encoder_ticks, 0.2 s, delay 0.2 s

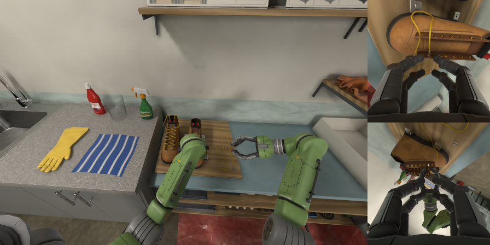R joints 30 -10 71 55 122 -144 -145, 522 -202 218, 30 81 -50, -83 -4 -56, 13, tips 18 -15 147, 18 15 147, -18 15 146, -18 -15 147. L joints -31 -1 41 85 28 -106 -117, 571 -57 133, 57 -22 -79, 82 8 57, 17, tips 18 15 147, 18 -17 147, -18 -15 147, -18 15 147. Torso joints 673. Base. Camera 115 13 728, 74 4 -67, 6 -100 1
2392,1929,2861,2670,3441,413,398,13,18,-15,147,18,15,147,-18,15,146,-18,-15,147,1700,2034,2517,3017,2363,839,713,17,18,15,147,18,-17,147,-18,-15,147,-18,15,147,673,0,0,2048

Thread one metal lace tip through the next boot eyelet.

2392,1929,2861,2670,3441,413,398,14,18,-14,147,18,15,147,-18,15,146,-18,-15,147,1592,2152,2506,2869,2221,709,858,14,18,15,147,18,-16,147,-18,-15,147,-18,15,147,673,0,0,2048
